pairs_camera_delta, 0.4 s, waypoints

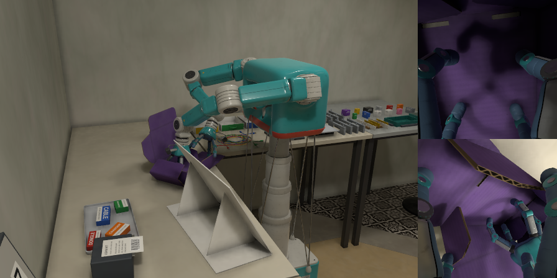R -38 64 1757, -35 90 -27, -43 -41 -81, 126, tips 0 -78 120, 77 0 120, 0 76 121, -77 0 121. L -132 146 1655, -10 98 20, -98 -7 -17, 85, tips 0 50 124, 49 0 123, 0 -49 123, -51 0 123. Base. Camera 1538, -1 -94 -34

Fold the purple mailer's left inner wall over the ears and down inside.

R: position x=-4 y=+8 z=-1 rotation rx=-2.4 ry=-0.2 rz=+1.3 thumb thumb_x=+0 thumb_y=+9 thumb_z=+4 index index_x=-1 index_y=+0 index_z=+1 middle middle_x=+0 middle_y=+0 middle_z=+0 ring ring_x=+2 ring_y=+0 ring_z=+1 | L: position x=+0 y=+4 z=+1 rotation rx=-0.1 ry=+0.0 rz=+0.2 grip=+6 index index_x=+0 index_y=+0 index_z=+1 middle middle_x=+0 middle_y=-6 middle_z=+0 ring ring_x=-1 ring_y=+0 ring_z=+0 | base forward=+0 left=+0 turn_left=+0.0
